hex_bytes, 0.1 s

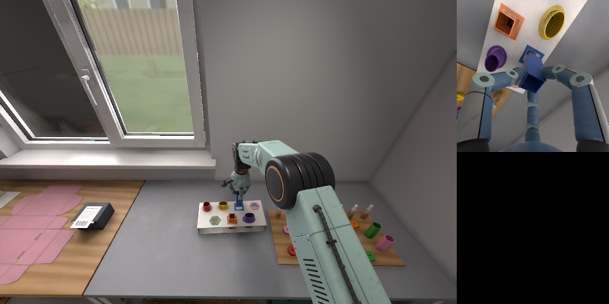R 53 645 554, -2 100 0, -4 0 100, 30, tips 0 -22 146, 21 12 146, -21 12 146. Base. Camera 799, 0 58 81, 100 0 0

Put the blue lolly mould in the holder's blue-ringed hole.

7FE800833800800800E3A800800800800800800800800800800800800
